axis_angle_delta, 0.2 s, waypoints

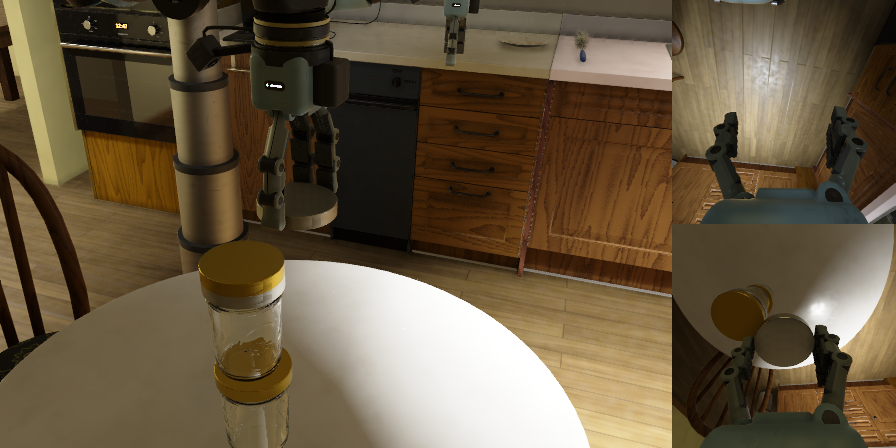R 404 -680 260, 0 0 -100, 18 98 0, 73. L 501 241 187, 0 0 -100, 0 100 0, 104. Camera 560 -1206 527, -19 86 -47, 98 22 1

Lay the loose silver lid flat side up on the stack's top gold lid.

right position: -2.3 -4.0 -0.1; rotation: -0.60 -0.75 0.29 0.6; gripper: 6.8
left position: 0.0 0.0 0.0; rotation: 0.91 -0.32 0.25 0.1
